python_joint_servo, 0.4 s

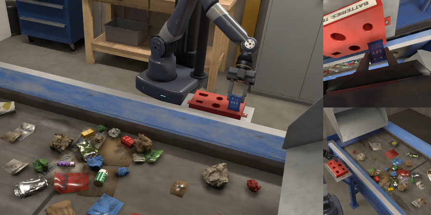R joints -83 33 86 -48 55 96, 256 486 172, 64 15 -76, -23 97 0, 45. Torso joints 505. Camera 1481 904 914, -71 -45 -54, -56 83 5
arm.servo_j([-1.451, 0.579, 1.498, -0.839, 0.968, 1.679])
arm.gripper.move(0.045)
torso.move(0.505)

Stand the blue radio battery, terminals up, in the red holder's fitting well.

arm.servo_j([-1.451, 0.613, 1.519, -0.869, 0.933, 1.730])
arm.gripper.move(0.035)
